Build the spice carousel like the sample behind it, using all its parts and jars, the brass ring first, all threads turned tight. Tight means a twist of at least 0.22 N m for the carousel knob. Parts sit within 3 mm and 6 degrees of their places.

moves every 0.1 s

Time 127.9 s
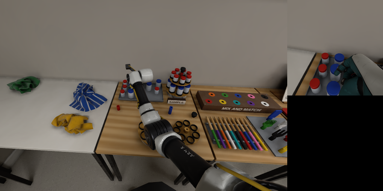C543 R477626410446584510520501598034t515513625i515580626m506543574r490540566l478539559e513602302 E480539

R499527517501516499500
R500516507501510499500
R499506501501504500500
hold
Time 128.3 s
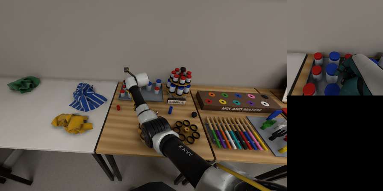C543 R477632414448584517531500595034t515513625i515580626m506543574r490540566l478539559e511600303 E480539

hold
hold
R500507498
R500515497t500505500i500495500
R501521497
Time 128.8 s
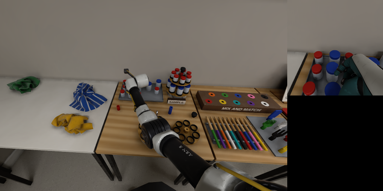C543 R477635413448584517531500595032t515514625i515579626m506543574r490540566l478539559e511600303 E480539

R500518498t500505500i500495500
R500513499t500505500i500494500
R499508499i500494500
Rt500504500i500494500
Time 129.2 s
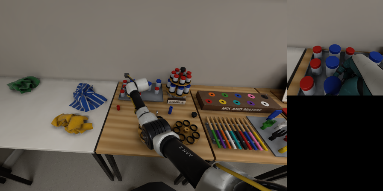C543 R477641413448584517531500595023t515520625i515573626m506543574r490540566l478539559e511601302 E480539

R500500498t500503499i501496499
Rt500507498i501493498m500500498r500501499l501500499
Rt500511498i501489498m500500497r500500497l501500497
Rt500512498i501488498m500500497
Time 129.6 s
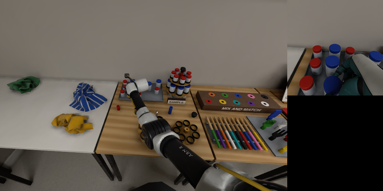C543 R477642413448584517531500595022t516520624i515572625m506543572r490540565l479539558e511601302 E480539

R499495498m500500497r500500497l501500497
R499482497500496500500m500500497r500500497
R499467494500492500500m500500497r500500497l500500498
R500452486501487500500t502511498m500500497r500500497l500500498
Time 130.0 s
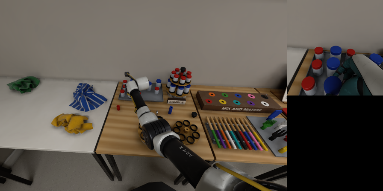C543 R477637412448584515527500596022t515521624i515572626m506543569r491540561l479540555e512601302 E480539

R501448475500484500500
R504452464500481500500m501500497r499501497l500501498
R508458457500479500500
R515470451500478500500m500500497l500501498
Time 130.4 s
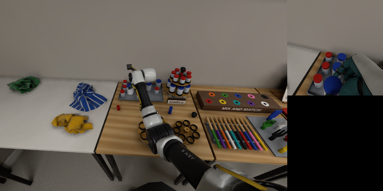C543 R478620401446584503505500600022t515521624i515572625m507543565r490540558l479540552e516607300 E480539

R522477451500478500500
R530485452499478500500t501512498m500501499r500501499l500501499
R535490454499478500500
R540494455499478500500
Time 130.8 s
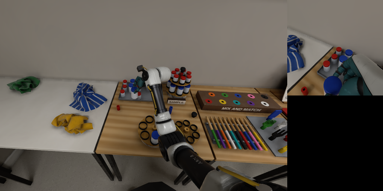C543 R486614385447584490481500598022t516521624i515572626m507544563r490541557l478541551e530614296 E480539

R542498456499478500500m500501499r500502499
R543500458499478500500
R544503459499478500500
R544505459499478501500
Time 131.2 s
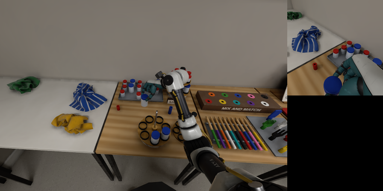C543 R504614366453584474452500587023t516521624i515572626m507545562r490543556l478542551e556616292 E480539

R544508459499479501500
R543510460499479501500
R543512460500479500500
R540514463500479500500
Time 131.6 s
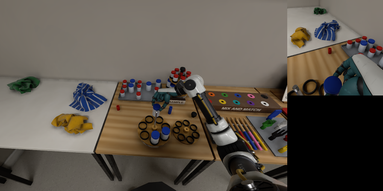C543 R520619351462584462429500571023t516521624i515572626m507545562r490543556l478542551e584607283 E480539

R537516465500479500500
R526515474499481501500
R517513482499484501500
R507508491499490500500
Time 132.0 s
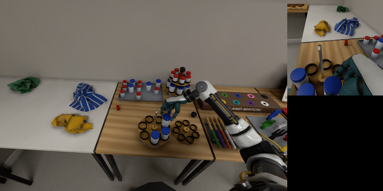C543 R531625340472584453414500551023t516521624i515572626m507545562r490543556l478542551e595600279 E480539

R502503496500495500500
hold
R500497499500500500500
hold
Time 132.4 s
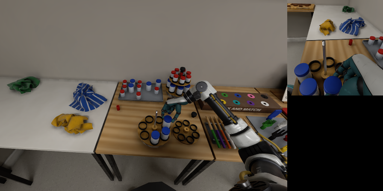C543 R532626339474584452412500547023t516521624i515572626m507545562r490543556l478542551e595600279 E480539

hold
R498501500
R498504500
R498509499
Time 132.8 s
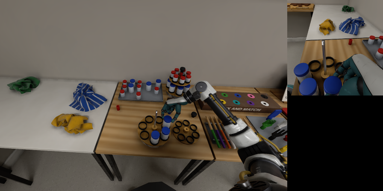C543 R532626339474584452412500547023t516521624i515572626m507545562r490543556l478542551e594601279 E480539

R499511499
R499510499
R499507499
hold
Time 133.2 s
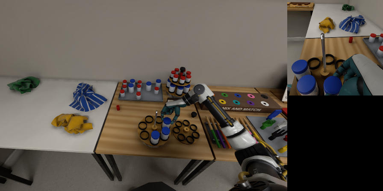C543 R532631339474584452412500548023t516521624i515572626m507545562r490543556l478542551e592603278 E480539

R500501499t501509498i501491498
R500499499t500503500i500497500
Rt500499500i500501500
Rt500497500i500503500
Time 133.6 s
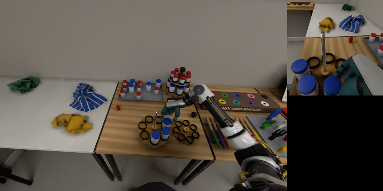C543 R532631339474584452412500547024t515519625i515572626m507545562r490543556l478542551e592603278 E480539

Rt500495500i500505500
Rt500495500i500506500m500499505r500498504l500498504
Rt500497500i500504500m500498507l500499503
Rt500500499i500501500m500499508r500498507l501498506
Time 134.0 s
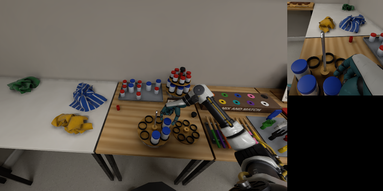C543 R532631339474584452412500548031t515514624i515578626m507544565r490542558l478540553e592603278 E480539

R500497500t500501500m500500506l501499504
R504489505501504499500m500500504r500500504l501499504
R511479512503509498500t500498501i500502500m500500503r500500502
R520471522504513497500t500498500r500500502
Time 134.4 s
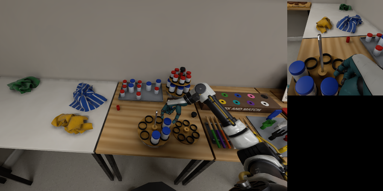C543 R533628341473585454414500552031t515514625i515579626m507543573r490540564l479539559e595600278 E480539

R527468530505515497500l500500501
R531469537505517497500
R533472538505518496500
R534474538505518496500
